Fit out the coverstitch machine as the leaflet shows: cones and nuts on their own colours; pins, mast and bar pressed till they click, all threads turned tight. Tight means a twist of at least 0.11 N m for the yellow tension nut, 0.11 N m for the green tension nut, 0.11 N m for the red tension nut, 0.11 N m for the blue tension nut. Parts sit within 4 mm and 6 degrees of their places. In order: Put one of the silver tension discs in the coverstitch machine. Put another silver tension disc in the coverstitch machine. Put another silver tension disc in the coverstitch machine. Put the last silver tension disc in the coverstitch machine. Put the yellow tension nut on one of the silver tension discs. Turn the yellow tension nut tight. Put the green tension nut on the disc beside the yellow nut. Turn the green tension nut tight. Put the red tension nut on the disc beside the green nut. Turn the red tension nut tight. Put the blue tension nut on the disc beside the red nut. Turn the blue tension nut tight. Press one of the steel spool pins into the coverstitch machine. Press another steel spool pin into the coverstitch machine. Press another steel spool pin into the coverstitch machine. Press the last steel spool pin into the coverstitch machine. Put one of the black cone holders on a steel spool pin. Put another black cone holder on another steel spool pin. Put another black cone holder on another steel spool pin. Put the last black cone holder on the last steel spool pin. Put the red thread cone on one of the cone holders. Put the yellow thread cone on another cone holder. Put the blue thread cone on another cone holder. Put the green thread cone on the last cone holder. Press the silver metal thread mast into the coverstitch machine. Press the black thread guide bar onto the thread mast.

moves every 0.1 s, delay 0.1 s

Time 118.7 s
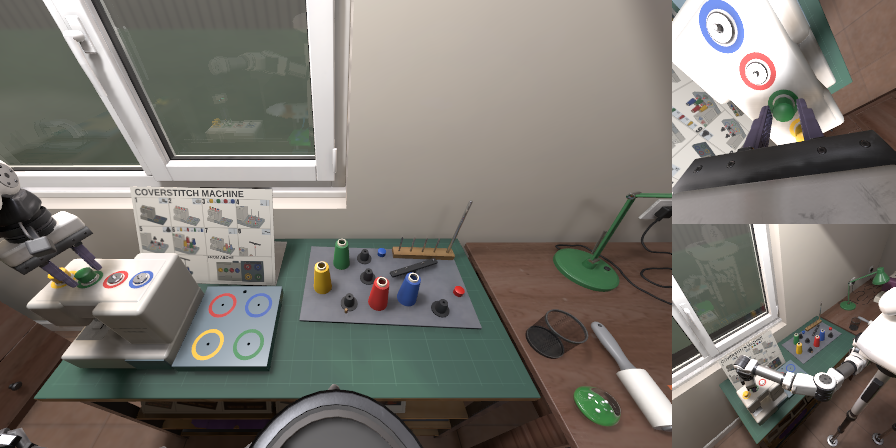C542 R367602326500600500473500404036e415551250 E500542

R500500500500443500500
R500500500500443500500e500497501
R500500500499447500500
R500500500500466500500
R500499500500487500500
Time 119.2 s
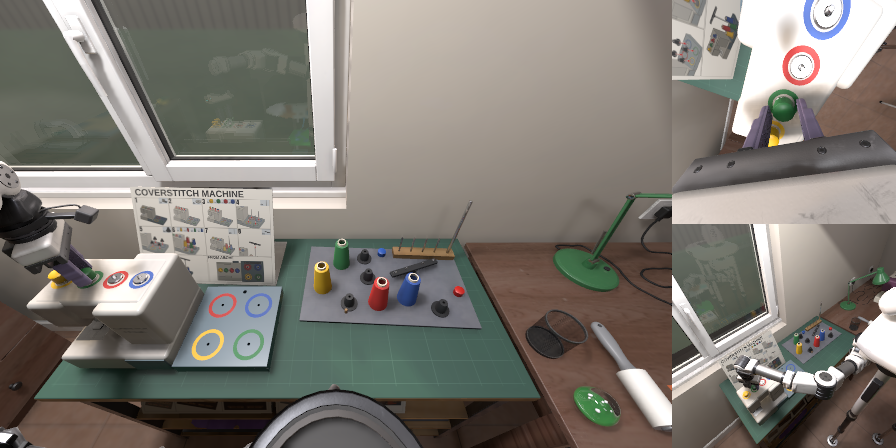C542 R367602326500600500565500424036e415548250 E500542

hold
R500500500500500500493
hold
hold
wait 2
R500501500500500500493
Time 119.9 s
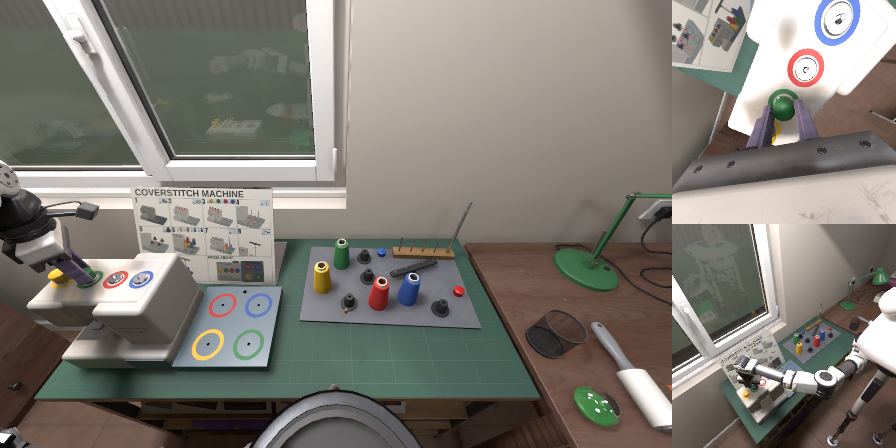C542 R367602326500600500569500428029e416548250 E500542

hold
R500501500500500500493
R500501500500504500500
R500501500500523500500
R500501500500544500500
